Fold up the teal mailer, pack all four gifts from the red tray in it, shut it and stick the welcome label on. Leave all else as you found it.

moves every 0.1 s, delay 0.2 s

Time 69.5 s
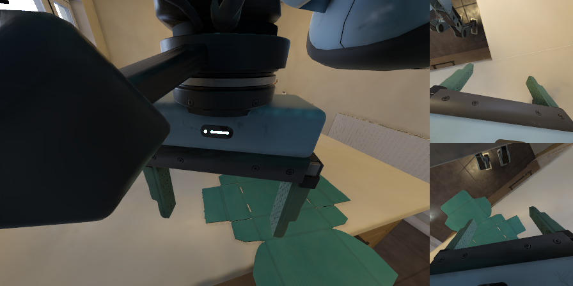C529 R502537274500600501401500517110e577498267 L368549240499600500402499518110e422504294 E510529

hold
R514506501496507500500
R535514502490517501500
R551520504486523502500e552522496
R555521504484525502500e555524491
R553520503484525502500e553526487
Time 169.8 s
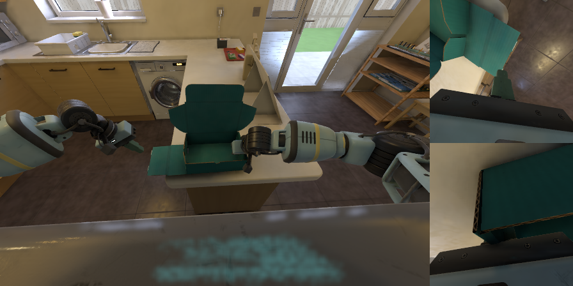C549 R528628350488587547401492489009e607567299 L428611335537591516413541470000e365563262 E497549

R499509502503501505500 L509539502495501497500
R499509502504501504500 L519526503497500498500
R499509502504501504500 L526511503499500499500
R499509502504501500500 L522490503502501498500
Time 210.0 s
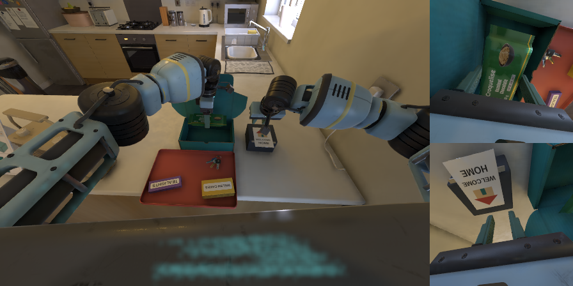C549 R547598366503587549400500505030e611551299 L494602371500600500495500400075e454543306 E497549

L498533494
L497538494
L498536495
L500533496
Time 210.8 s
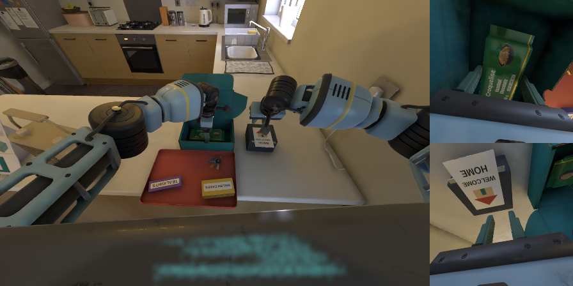C549 R547598366503587549400500505030e611551299 L493626368500600500495500400075e451556305 E497549

hold
hold
hold
hold
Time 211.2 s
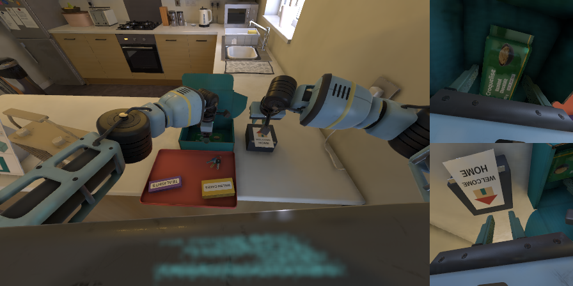C549 R547598366503587549400500505030e611551299 L493629368501600500495500400090e452557305 E497549

L500483500
L500466500
L500458501
L500462499
L500461500500499500500
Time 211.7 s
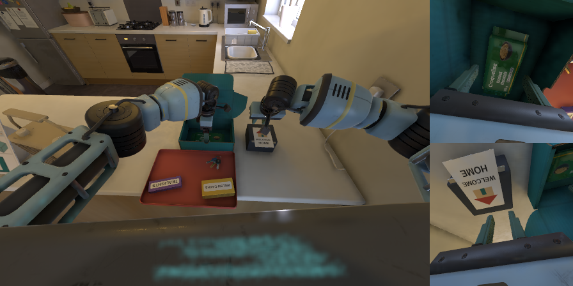C549 R547598366503587549400500505030e611551299 L493618368500600500494500400090e449551307 E497549

L500463498
L502476484500499500500
L505491470500498500500
L506498461500498500497e471487500
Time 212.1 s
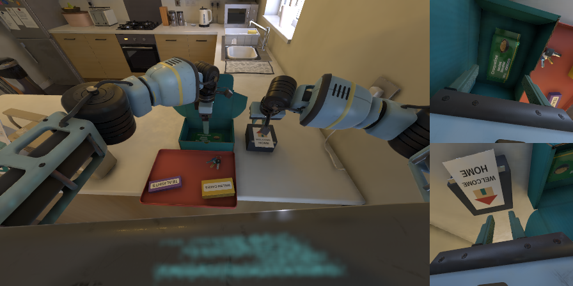C549 R547599366503587549400500505030e611551299 L494604366500600500495500400090e443542307 E497549

L508499455500497500500
L508498450499497500500
L509499448499497500500
L508498449499496499500
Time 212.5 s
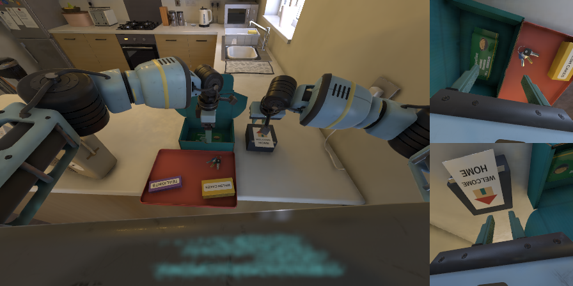C549 R547599366503587549400500505030e611551299 L497603347500600501499501400087e431537307 E497549

L508498449499496499500
L509498450500497500500
L510498449500497500497
L509498450499497500496e501490499
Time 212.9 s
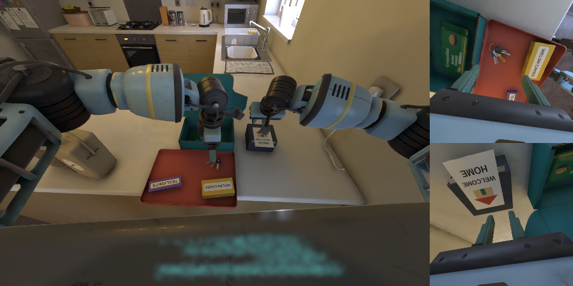C549 R547599366503587549400500505030e611551299 L500602325500600501505501400087e426534306 E497549

L508498449499497500500
L507499457499497500500
L504499477
L501500494
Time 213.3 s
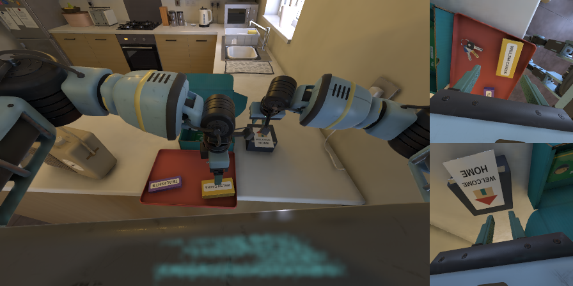C549 R547599366503587549400500505030e611551299 L503601304500600501509501400083e428530306 E497549

hold
hold
L500517502
L500534503500499500500
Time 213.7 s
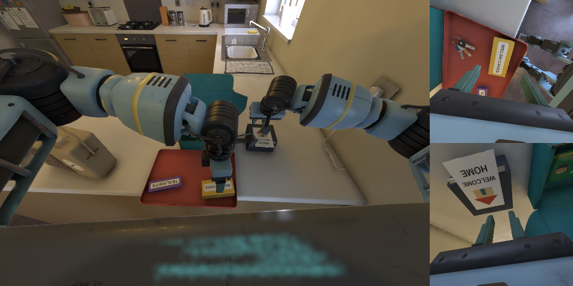C549 R547599366503587549400500505030e611551299 L504601303500600500510500400083e428530306 E497549

L500541504
L500538504500499499500
L500532502
L500527500
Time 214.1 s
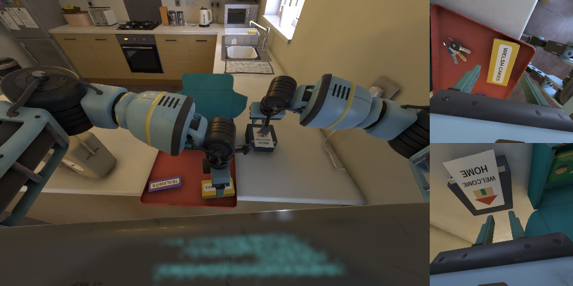C549 R547599366503587549400500505030e611551299 L504616304500600500511500401083e429539307 E497549

L500523500
L500521500e505509500
L500513500
L500504500
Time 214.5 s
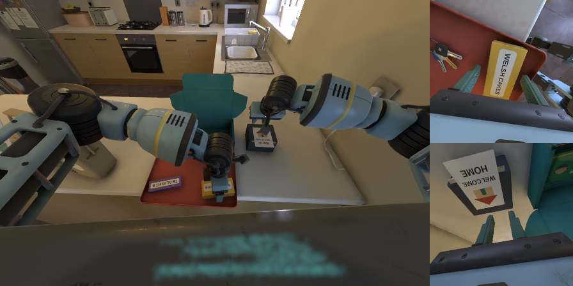C549 R547598366503587549400500505030e611551299 L504627304500600500511500401083e431545307 E497549

L500501500
L500500500500500500497
L500500500500500500496
L500500500500500500497
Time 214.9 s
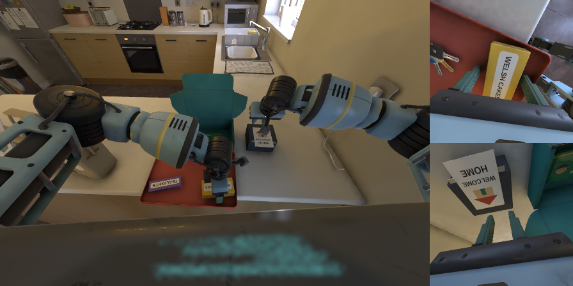C549 R547599366503587549400500505030e611551299 L504628305500600500511500401080e431546307 E497549

hold
L500500500500500500497
hold
L500500500500500500497
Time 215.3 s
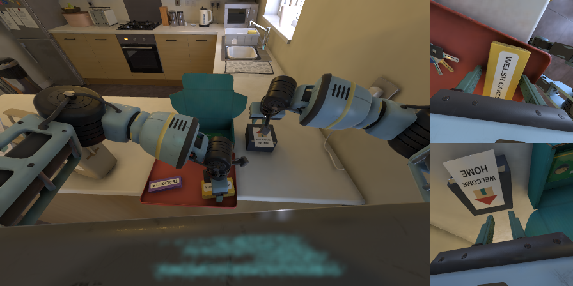C549 R547599366503587549400500505030e611551299 L504628305500600500511500401074e431546307 E497549

hold
L500500500500500500497
hold
L500500500500500500497
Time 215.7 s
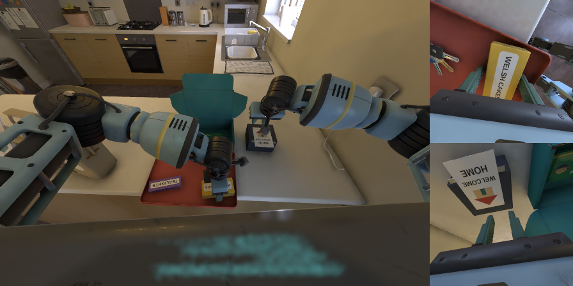C549 R547599366503587549400500505030e611551299 L504628305500600500511500401068e431546307 E497549

hold
L500500500500500500497
hold
L500500500500500500497
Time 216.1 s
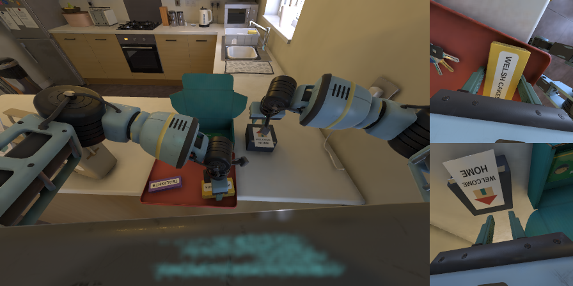C549 R547599366503587549400500505030e611551299 L504628305500600500511500401062e431546307 E497549

hold
L500500500500500500497
hold
L500500500500500500497
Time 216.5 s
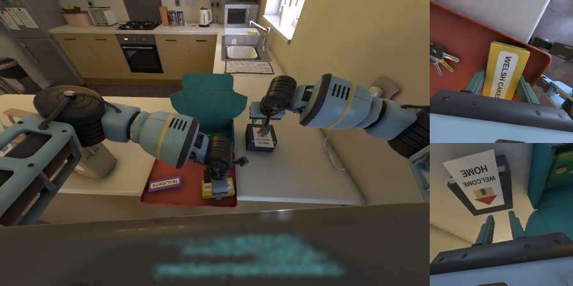C549 R547599366503587549400500505030e611551299 L504628305500600500511500401057e431546307 E497549

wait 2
L500487500
L500472500
L500458500
L500451500
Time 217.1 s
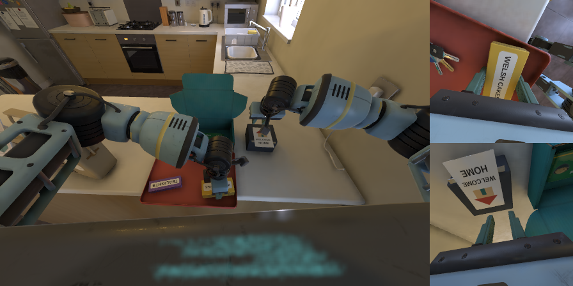C549 R547599366503587549400500505030e611551299 L504625304500600500511500401056e430542307 E497549

L500446500
L499449503500502501500
L495469518500513501500
L490492534500526501500
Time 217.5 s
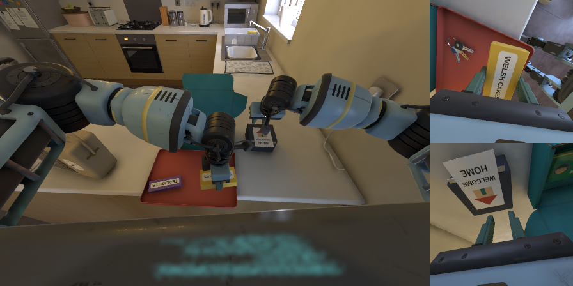C549 R547599366503587549400500505030e611551299 L503603305500600500511500401056e427531306 E497549

L486503542500532500500
L486503543500533500500
L487502543500533501500
L487502542500533501500
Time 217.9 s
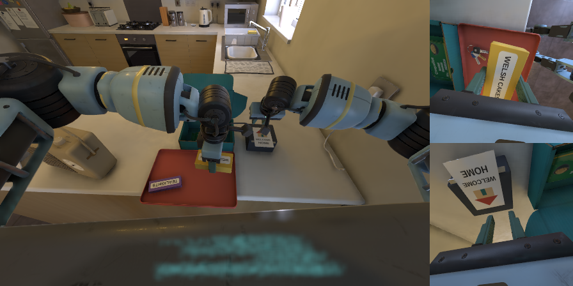C549 R547599366503587549400500505030e611551299 L499599319500600500474500404056e423533305 E497549

L486502542500534501500
L486503543500534501500
L486502543500534500500
L487503542500534500500
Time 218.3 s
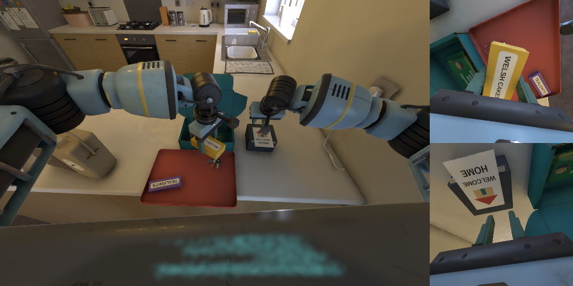C549 R547599366503587549400500505030e611551299 L493600337500600500431500428056e424537306 E497549

L487502542500534501500
L487502543500534501500
L487502543500534501500
L488502539500531500500
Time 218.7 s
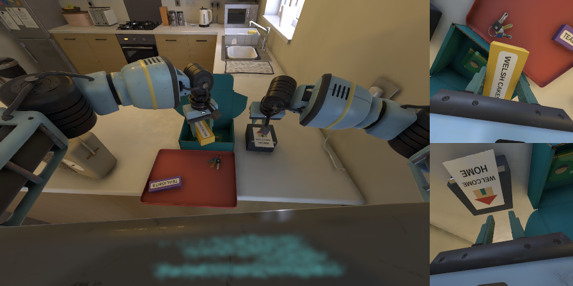C549 R547599366503587549400500505030e611551299 L488601356500600500405500469056e429540307 E497549

L493501525501520500500
hold
hold
L500499500
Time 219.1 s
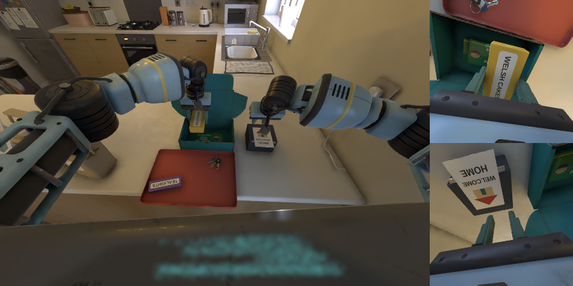C549 R547599366503587549400500505030e611551299 L484602369500600500400500505056e437543307 E497549

hold
L501502500
L502517500
L503533501
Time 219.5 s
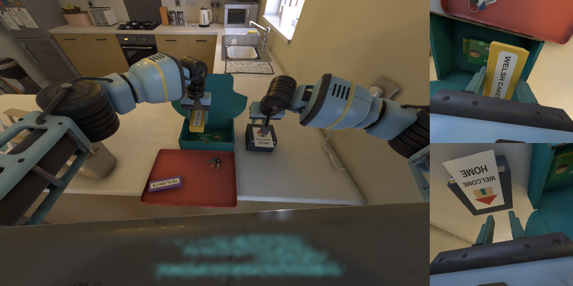C549 R547599366503587549400500505030e611551299 L484602369500600500400500505056e437543307 E497549

L503540501
L503536501
L501530500
L500524500500500500515
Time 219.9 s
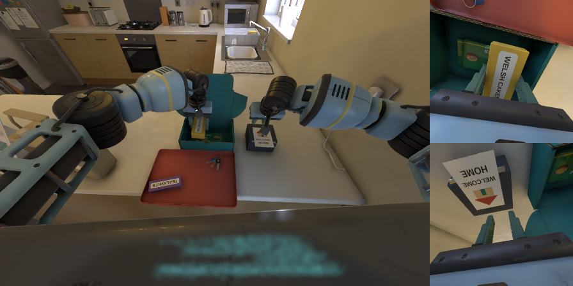C549 R547599366503587549400500505030e611551299 L485616369500600500400500505056e440551307 E497549

L500513500
hold
hold
hold
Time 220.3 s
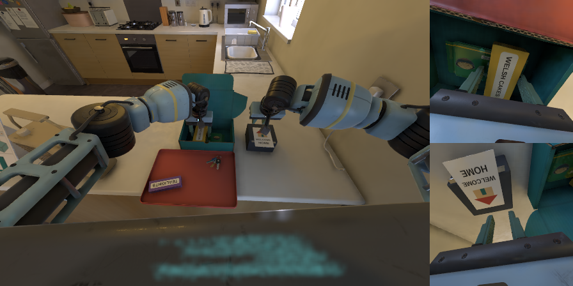C549 R547599366503587549400500505030e611551299 L485624369500600500400500505071e441555307 E497549

hold
L500480500
L500459500
L500448500
L499455497500498500500
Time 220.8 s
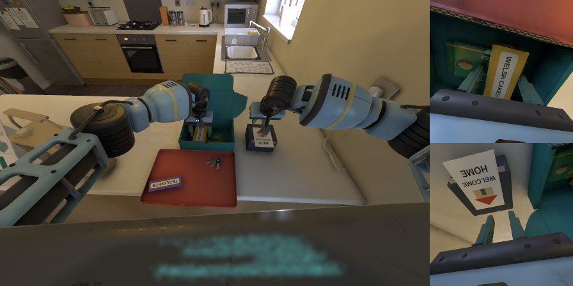C549 R547599366503587549400500505030e611551299 L485618369500600500400500504071e439550307 E497549

L493471486500487500500
L487490473500476500500e461485498
L482500465500469499500
L481500461500466499500
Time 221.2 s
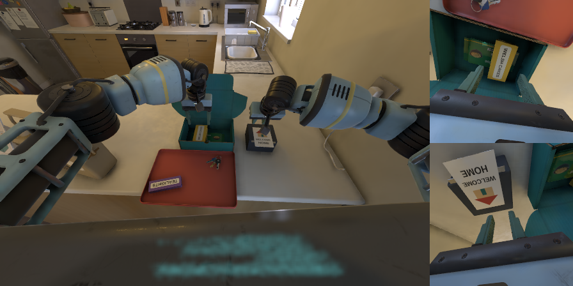C549 R547599366503587549400500505030e611551299 L483603365500600501400500492071e429541307 E497549

L481499459500464499500
L481499458499464499497
L481499458499464499500
L481500459500464499500
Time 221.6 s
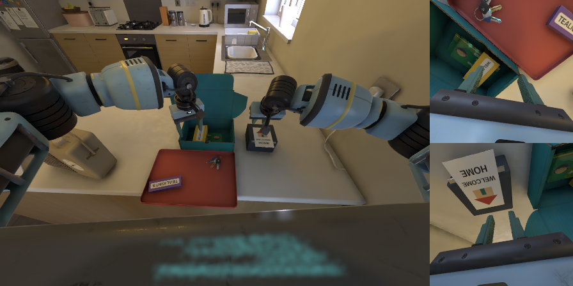C549 R547598366503587549400500505030e611551299 L475602349500600501417501445071e410538303 E497549

L481500459500464500500
L481500459499463500500e470492483
L481499459499463499500
L481499459500464499500
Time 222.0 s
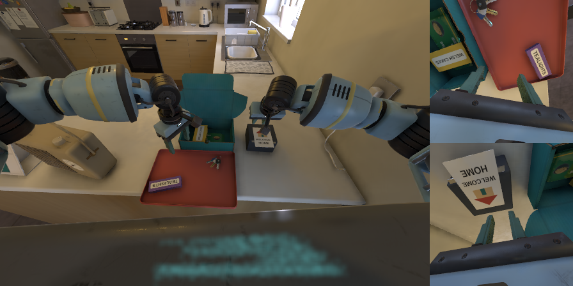C549 R547599366503587549400500505030e611551299 L467602331500600501456501410068e397535296 E497549

L480500459500464499500
L481499459499464499500
L486499469499473500500
L494500486499487500500
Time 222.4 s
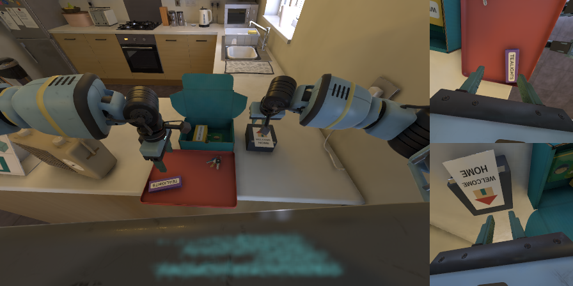C549 R547599367503587549400500505030e611551299 L458601314501600501509501400068e384534287 E497549

hold
hold
hold
hold
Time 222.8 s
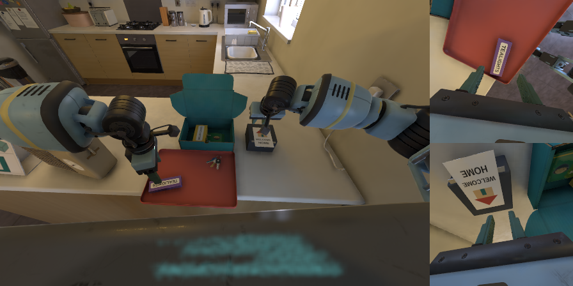C549 R547599366503587549400500505030e611551299 L455601308501600500527500404068e382534286 E497549

hold
hold
hold
L499517500500501500500e502504502
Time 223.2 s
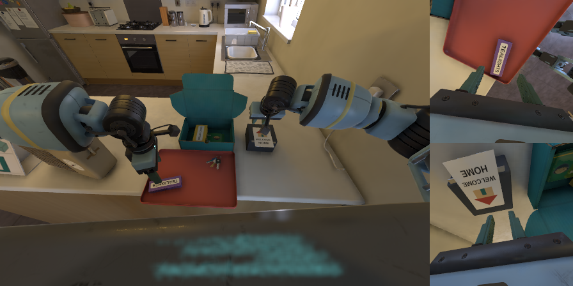C549 R547599367503587549400500505030e611551299 L456601308500600500526500404068e382534286 E497549

L498534501500503500500
L497541502500503500500
L498538503500503500500
L499532502
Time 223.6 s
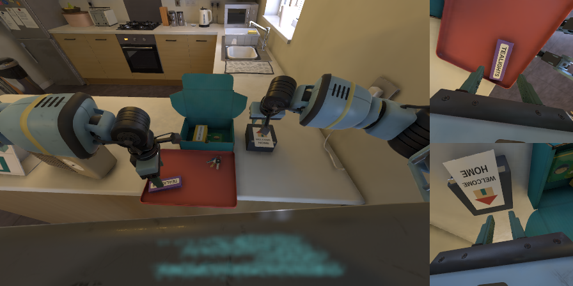C549 R547599366503587549400500505030e611551299 L455613309500600500524500403068e383539287 E497549

L499527500
L500524500501500500500
L500522500
L500512500
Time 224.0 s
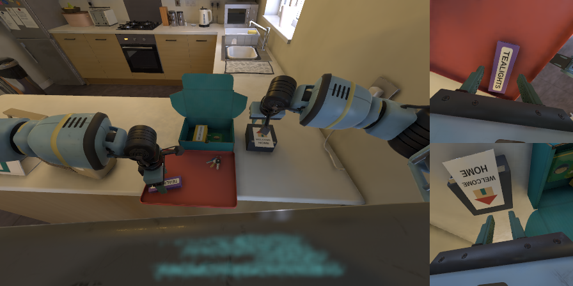C549 R547599366503587549400500505030e611551299 L454625309500600500522500402068e384546288 E497549

L500504500
hold
L500500500500500500497
L500500500500500500496
hold
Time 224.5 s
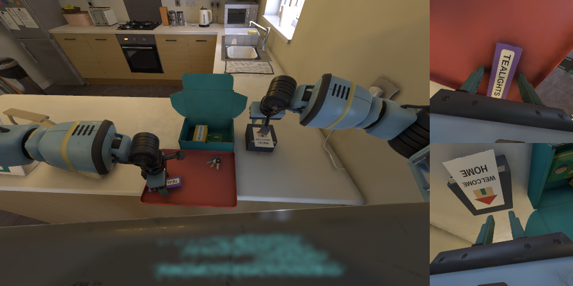C549 R547599366503587549400500505030e611551299 L455629309500600500522500402067e384548288 E497549

L500500500500500500497
hold
L500500500500500500497
hold
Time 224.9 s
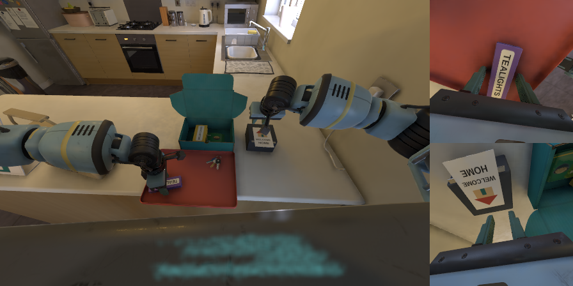C549 R547599366503587549400500505030e611551299 L455629309500600500522500402061e384548288 E497549

L500500500500500500497
hold
L500500500500500500497
hold
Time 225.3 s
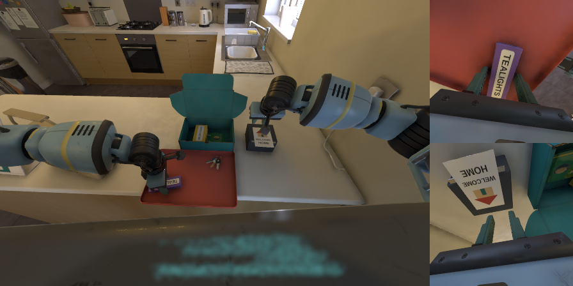C549 R547599366503587549400500505030e611551299 L455629309500600500522500402055e384548288 E497549

L500500500500500500497
hold
L500500500500500500497
hold
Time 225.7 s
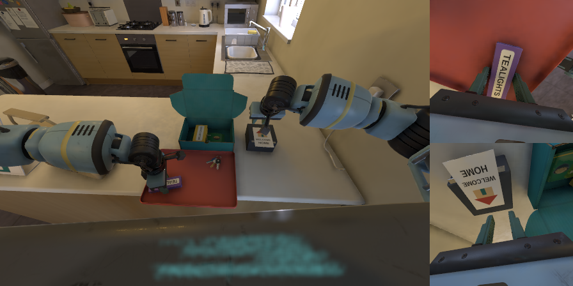C549 R547599366503587549400500505030e611551299 L455629309500600500522500402049e384548288 E497549

L500500500500500500497
hold
L500500500500500500497
hold
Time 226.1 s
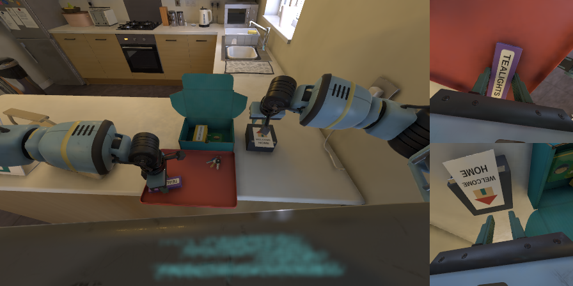C549 R547599366503587549400500505030e611551299 L455629309500600500522500402043e384548288 E497549

L500500500500500500497
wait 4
L500487500e499490500
L500473500e497482498
L500458500e496476496
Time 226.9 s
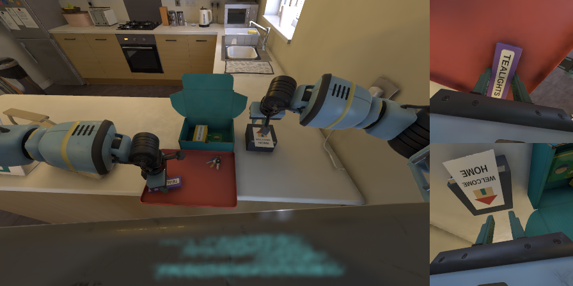C549 R547599366503587549400500505030e611551299 L455628309500600500522500402041e384547288 E497549

L500450500
L500446500
L502450503500502500500
L514469517500514501500
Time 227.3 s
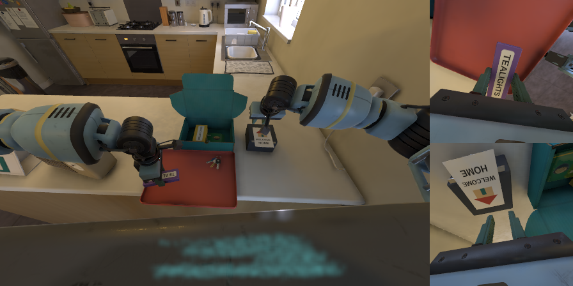C549 R547599366503587549400500505030e611551299 L454610309500600501522501402041e382536286 E497549

L526491532499527501500
L533502539499534501500e538501528
L534503540500536500500e539501526
L534502540500535500500
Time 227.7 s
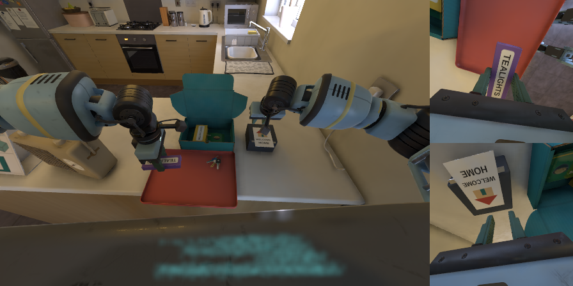C549 R547599366503587549400500505030e611551299 L462599318500600500495500400041e392533293 E497549

L533502539500535500500
L533501540501535500500
L534502541501536501500
L534503540501536501500
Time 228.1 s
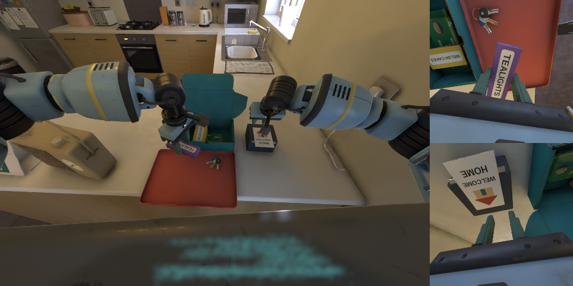C549 R547598366503587549400500505030e611551299 L477599334500600499446500416041e410535302 E497549

L534502540501535500500
L531502539500533500500
L530502537500532501500
L525501531501527501500
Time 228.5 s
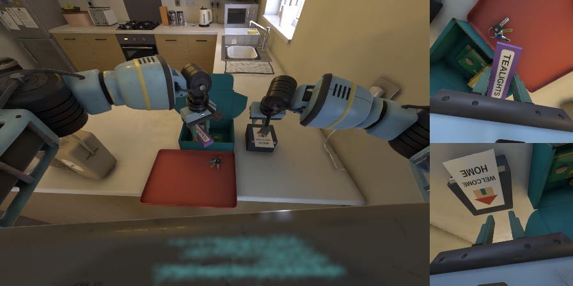C549 R547598366503587549400500505030e611551299 L491600351500600500411500454041e431539307 E497549

L518501522501520500500
L514500519501516500500
L513501518501514500500
L512501516501513500500
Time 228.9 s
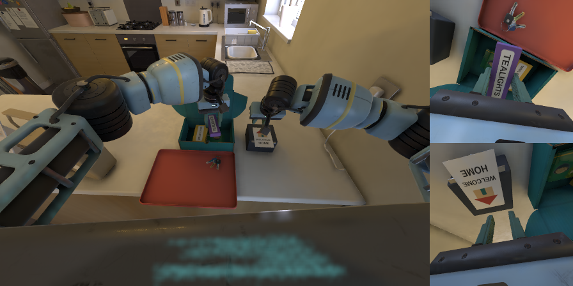C549 R547598366503587549400500505030e611551299 L501601363500600499401500489041e450542306 E497549

L508501509501508501500
L503499503501503501500
hold
hold
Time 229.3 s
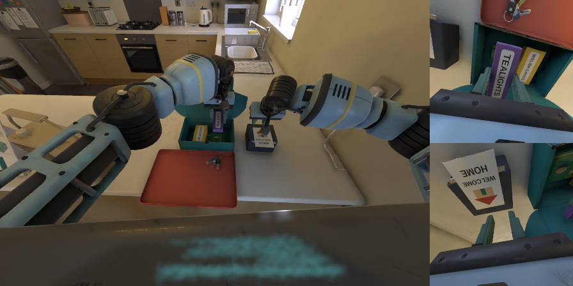C549 R547598366503587549400500505030e611551299 L506601368500600500400500504041e462544304 E497549

hold
hold
L499515499501500498500
L497529498501500496500
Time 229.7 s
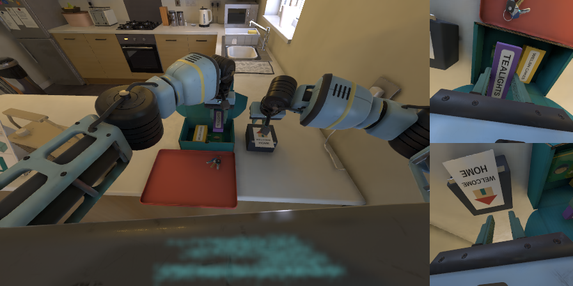C549 R547598366503587549400500505030e611551299 L505601368500600501400500504041e462544304 E497549

L496536498501501495500
L498534499502501495500
L499532498
L500529498
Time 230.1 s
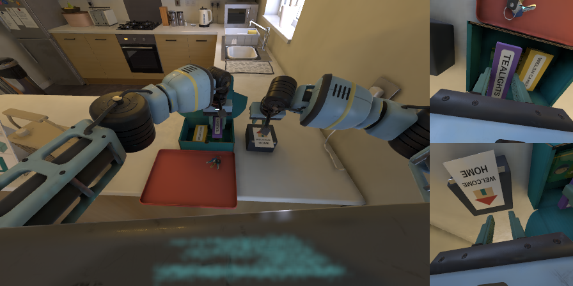C549 R547598366503587549400500505030e611551299 L505613367505600502400505505041e453550306 E497549

L500523500
L500518500500500499514
L500510500
hold
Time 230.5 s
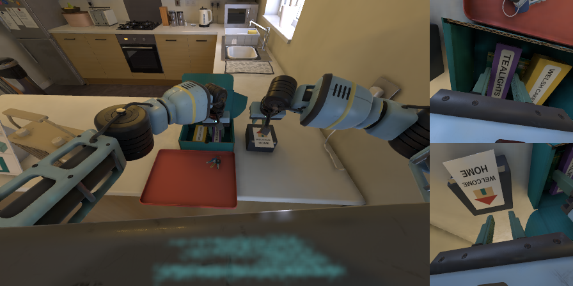C549 R547598366503587549400500505030e611551299 L504624367507600503400507505042e454556305 E497549

hold
hold
hold
L500478500
L500457500
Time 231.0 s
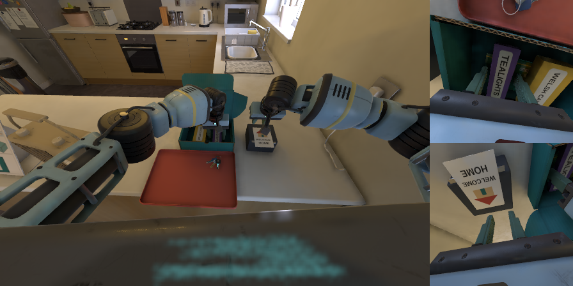C549 R547598366503587549400500505030e611551299 L504626367508600503400507505055e454557305 E497549

L500447501
L500452498500497500504
L500464493500486500500
L499478488499473500504
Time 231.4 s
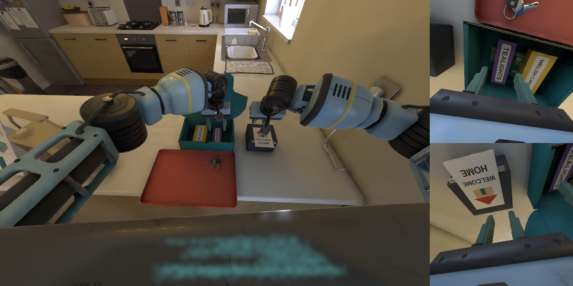C549 R547598366503587549400500505030e611551299 L504606367508600504400507504059e450546307 E497549

L500486485498466499500
L500486485499465499504
L500486484499465499500
L499487484499465499504e490485499
